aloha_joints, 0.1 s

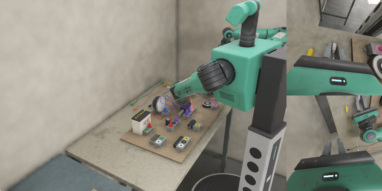R joints 98 85 -93 127 -92 86 -146, 444 -414 1094, 15 2 -99, -13 99 0, 22. L joints 55 -15 -88 57 110 -85 83, 333 -268 865, -79 -22 -57, -27 96 0, 20. Torso joints 712. Base. Camera -539 1155 1740, 69 -56 -46, -65 -76 -6
[0.955, -0.267, -1.535, 0.995, 1.928, -1.485, 1.443, 0.18, 1.713, 1.488, -1.629, 2.219, -1.599, 1.509, -2.540, 0.20, 0.712, 0.000, 0.000, 0.000]

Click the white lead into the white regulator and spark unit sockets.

[0.954, -0.268, -1.536, 0.993, 1.926, -1.484, 1.444, 0.18, 1.713, 1.488, -1.629, 2.218, -1.599, 1.510, -2.541, 0.20, 0.712, 0.000, 0.000, 0.000]
